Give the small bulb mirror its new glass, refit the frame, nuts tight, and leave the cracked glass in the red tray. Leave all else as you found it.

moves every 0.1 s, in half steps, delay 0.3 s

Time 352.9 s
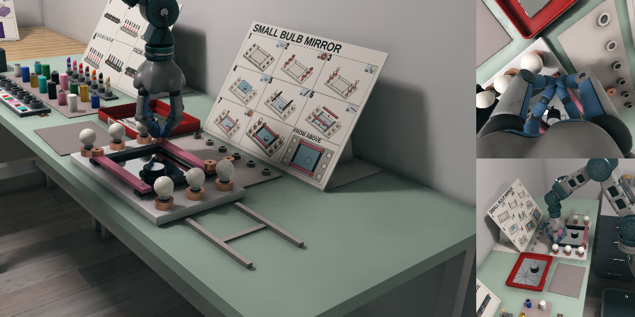C522 R461609552500600500570500428007t500487654i514500654m500513654r487500654e409498532

R502504502500554500500
R502504500500554500500
R502504500500554500500
R502504500500542500500
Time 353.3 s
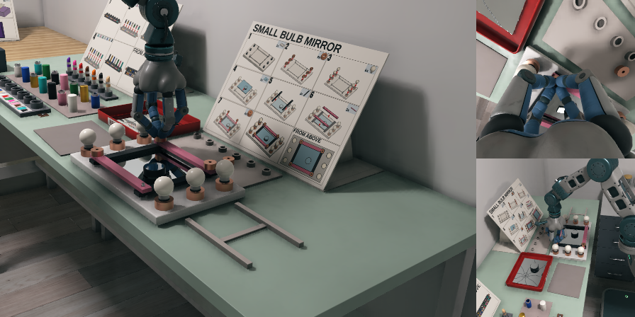C522 R461609552500600500538500408007t500487654i514500654m500513655r487500654e409498532

R502504500500530500500
R502504500500524500500
R500500500500498500500
hold
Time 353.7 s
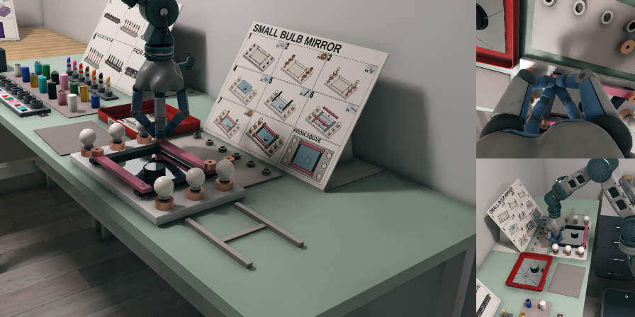C522 R461609552500600500509500400008t500487654i514500655m500513655r487500654e409498532

hold
hold
hold
R500502500t500518489m500470478
